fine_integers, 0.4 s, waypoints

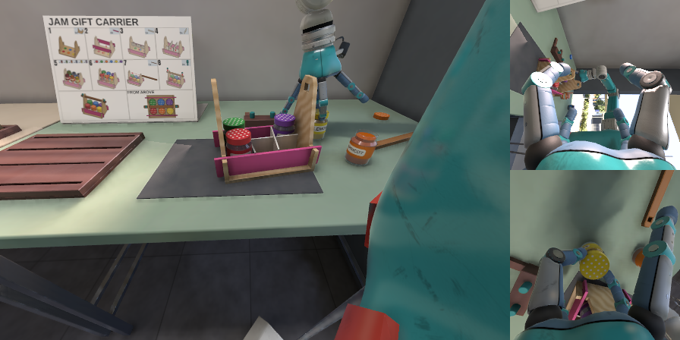R 285 -469 48, -21 -13 -97, -55 83 1, 37, tips 0 -25 123, 93 0 112, 0 26 122, -91 0 113. L 389 -19 215, 18 -98 -1, 70 12 70, 91, tips 0 53 123, 52 0 123, 0 -52 123, -53 0 123. Base. Head -49 38. Camera 134 -65 184, 52 -60 -61, -75 -66 0
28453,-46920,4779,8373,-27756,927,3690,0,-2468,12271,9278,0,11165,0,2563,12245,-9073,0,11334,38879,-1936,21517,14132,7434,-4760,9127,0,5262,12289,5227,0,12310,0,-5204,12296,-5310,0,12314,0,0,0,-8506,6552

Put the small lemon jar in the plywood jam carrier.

28829,-46590,6779,8197,-27740,963,2190,0,-1026,11616,8277,0,11862,0,517,11335,-8563,0,11718,38828,-1869,21543,14242,7383,-4783,9128,0,5435,12270,5201,0,12294,0,-5150,12307,-5317,0,12307,-40,3,0,-8501,6551
